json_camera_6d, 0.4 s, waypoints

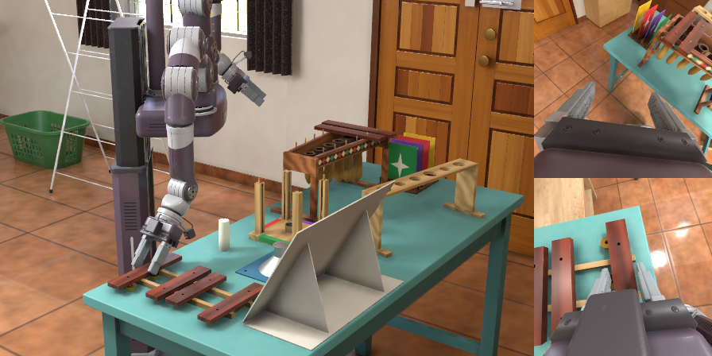R -311 225 2108, -40 88 -24, -79 -21 57, 48. L -23 -277 2877, 76 64 15, -6 29 -96, 94. Base. Camera 926, 0 -95 -32
{"right": {"position": [-0.311, 0.225, 2.108], "rotation": [-0.455, -0.423, -0.783, -0.793, -0.207, 0.573], "gripper": 0.048}, "left": {"position": [-0.023, -0.277, 2.877], "rotation": [0.653, -0.713, -0.254, -0.056, 0.289, -0.956], "gripper": 0.094}, "base": [0.000, 0.000, 0.000]}

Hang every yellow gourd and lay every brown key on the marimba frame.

{"right": {"position": [-0.311, 0.225, 2.108], "rotation": [-0.455, -0.424, -0.783, -0.793, -0.206, 0.573], "gripper": 0.030}, "left": {"position": [-0.023, -0.277, 2.877], "rotation": [0.653, -0.714, -0.253, -0.056, 0.288, -0.956], "gripper": 0.094}, "base": [0.000, 0.000, 0.000]}
